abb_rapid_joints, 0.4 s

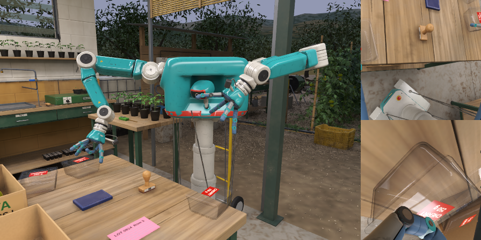R joints 21 103 -76 129 12 -46 117, 286 -542 58, 45 -30 -84, 71 -46 54, 61, tips 0 22 86, 82 0 118, 0 96 108, -82 0 118. L joints 92 46 -87 99 -66 36 -26, 467 -14 277, 7 -69 -72, 2 -72 69, 126, tips 0 91 111, 93 0 111, 0 -93 111, -93 0 111. Torso joints 582. Camera 1351 -146 451, -98 1 -21, 1 100 0
T_ROB_R: MoveAbsJ [21.0,102.6,-75.5,128.8,12.0,-46.2,116.8], vmax, fine, tool0;
T_ROB_R: g_MoveTo 60.7;
T_ROB_R: Set_thumb [0.0,22.2,86.1];
T_ROB_R: Set_index [82.1,0.0,118.5];
T_ROB_R: Set_middle [0.0,96.3,107.8];
T_ROB_R: Set_ring [-82.1,0.0,118.4];
T_ROB_L: MoveAbsJ [92.3,45.5,-86.6,99.2,-66.0,35.7,-26.0], vmax, fine, tool0;
T_ROB_L: g_MoveTo 126.1;
T_ROB_L: Set_thumb [0.0,91.4,110.9];
T_ROB_L: Set_index [92.9,0.0,111.5];
T_ROB_L: Set_middle [0.0,-92.9,111.5];
T_ROB_L: Set_ring [-92.9,0.0,111.5];
Set_torso [581.7];

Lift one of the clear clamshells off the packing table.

T_ROB_R: MoveAbsJ [20.4,101.1,-75.7,127.4,10.9,-46.3,117.3], vmax, fine, tool0;
T_ROB_R: g_MoveTo 60.5;
T_ROB_R: Set_thumb [0.0,22.3,86.4];
T_ROB_R: Set_index [82.4,0.0,118.3];
T_ROB_R: Set_middle [0.0,96.7,107.3];
T_ROB_R: Set_ring [-82.4,0.0,118.3];
T_ROB_L: MoveAbsJ [70.6,46.5,-69.6,96.5,-56.7,27.9,-48.8], vmax, fine, tool0;
T_ROB_L: Set_thumb [0.0,89.2,112.5];
T_ROB_L: Set_index [93.4,0.0,110.1];
T_ROB_L: Set_middle [0.0,-93.4,110.1];
T_ROB_L: Set_ring [-93.4,0.0,110.1];
